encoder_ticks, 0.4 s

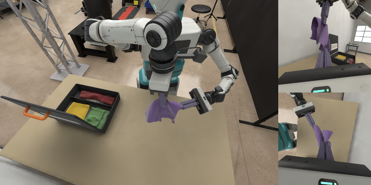R joints 130 23 -103 66 -53 100 -22, 503 -124 396, 3 13 -99, 92 -39 -2, 2. L joints 32 40 -44 113 124 -28 -52, 456 -32 255, 24 -97 8, -94 -21 26, 2. Torso joints 395. Base. Camera 746 -230 780, -61 4 -79, 10 99 -2
3523,2309,874,2803,1441,3191,1799,2,2417,2506,1548,3329,3460,1728,1452,2,395,0,0,2048

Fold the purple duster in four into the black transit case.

3507,2391,889,2896,1444,3119,1804,4,2600,2618,1473,3362,3374,1669,1636,0,396,0,0,2048
